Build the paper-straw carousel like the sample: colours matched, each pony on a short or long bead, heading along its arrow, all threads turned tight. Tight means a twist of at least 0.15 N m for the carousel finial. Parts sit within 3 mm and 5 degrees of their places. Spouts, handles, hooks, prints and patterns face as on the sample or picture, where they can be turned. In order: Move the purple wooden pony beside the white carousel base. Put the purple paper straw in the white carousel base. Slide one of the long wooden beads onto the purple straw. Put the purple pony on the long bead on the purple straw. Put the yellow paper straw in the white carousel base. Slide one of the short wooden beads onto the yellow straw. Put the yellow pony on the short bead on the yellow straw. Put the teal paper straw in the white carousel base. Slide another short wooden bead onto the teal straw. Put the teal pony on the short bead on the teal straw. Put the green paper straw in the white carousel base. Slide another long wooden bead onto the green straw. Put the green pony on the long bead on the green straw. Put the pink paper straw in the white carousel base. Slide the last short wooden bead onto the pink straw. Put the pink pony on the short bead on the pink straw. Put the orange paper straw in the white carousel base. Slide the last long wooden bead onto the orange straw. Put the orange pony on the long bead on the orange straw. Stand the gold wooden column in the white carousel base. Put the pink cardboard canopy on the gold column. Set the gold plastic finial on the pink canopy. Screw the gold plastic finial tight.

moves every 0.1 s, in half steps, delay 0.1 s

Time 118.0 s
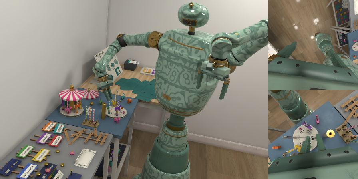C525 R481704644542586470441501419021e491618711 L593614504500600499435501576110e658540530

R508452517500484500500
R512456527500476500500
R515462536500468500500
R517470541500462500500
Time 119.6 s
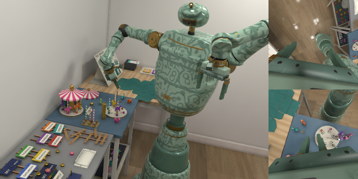C525 R492696674546588515530500405025e493603716 L593614504500600499435500576110e658540530

R512534541499462501500
R512532541500462503500
R512532541500462503500
R513532540499462501500
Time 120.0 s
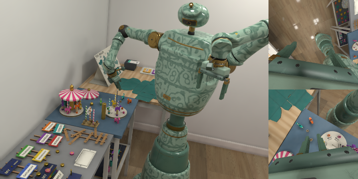C525 R495703683539588526555500417025e493604717 L593614504500600499435500576110e658540530

R512532541499462501500
R512532541499464501500
R513532540499464501500
R513534540500462503500
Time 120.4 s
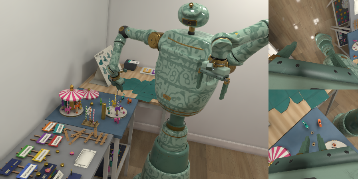C525 R497710691531589535576499435025e494606717 L593614504500600499435500576110e658540530

R512534539500462503500
R510532537499464501500
R510530534499468501500
R508528526499476501500
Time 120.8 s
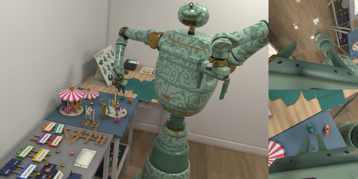C525 R500717700519589541591500458025e495608717 L593614504500600499435500576110e658540530

R505524517500484500500
R503518509500492500500
R500512503
hold
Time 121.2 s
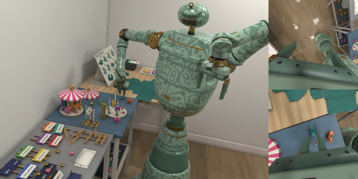C525 R501723703514590542595500470025e495611717 L593614504500600499435500576110e658540530

hold
hold
R507518519
R512534533
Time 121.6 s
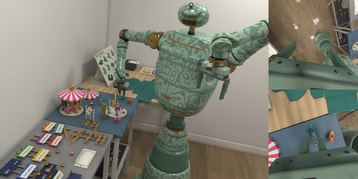C525 R500724704513590542595500470025e495612717 L593614504500600499435500576110e658540530

R511540529
R504536516500502500500
R503528506
R501516501
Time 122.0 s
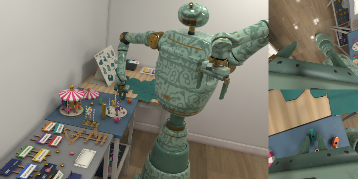C525 R502732709514590542595500469025e497617717 L593614504500600499435500576110e658540530

hold
R500502500
R500500500500500500494
hold
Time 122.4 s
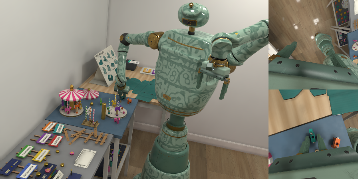C525 R502733709514590542595500469025e497619717 L593614504500600499435500576110e658540530

R500498500500500500494
hold
R500500500500500500495
hold
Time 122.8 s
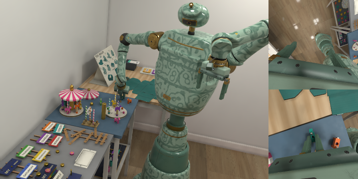C525 R502733709514590542595500469013e497619717 L593614504500600499435500576110e658540530

R500500500500500500495
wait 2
R500496500
R500490500
R499484499
